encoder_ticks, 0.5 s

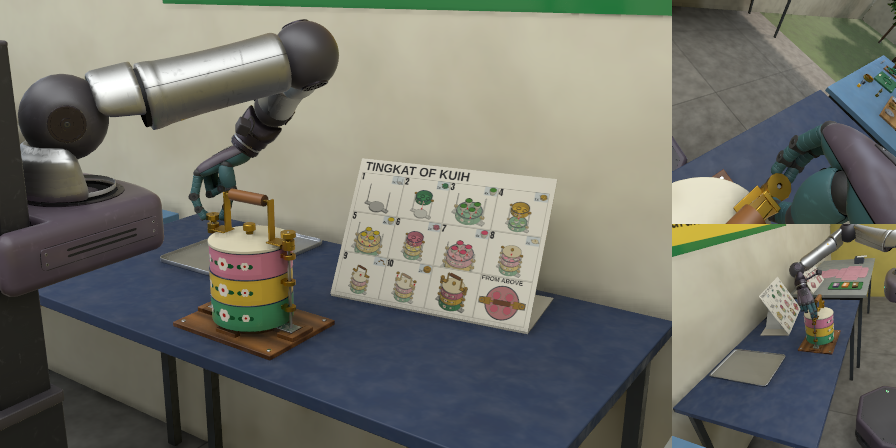R joints 31 79 68 86 145 -67 102, 470 154 211, -16 -7 -98, -42 91 0, 20, tips 15 29 124, 24 64 125, 6 64 126, -10 42 56, -22 42 51. Torso joints 836. Base. Camera -583 -958 659, 76 58 -30, 61 -79 -1
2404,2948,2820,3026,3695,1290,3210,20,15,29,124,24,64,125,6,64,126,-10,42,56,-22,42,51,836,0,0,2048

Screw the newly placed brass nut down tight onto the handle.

2366,2960,2826,2982,3680,1204,3122,26,15,26,124,24,68,125,7,68,126,-11,42,57,-21,42,51,836,0,0,2048
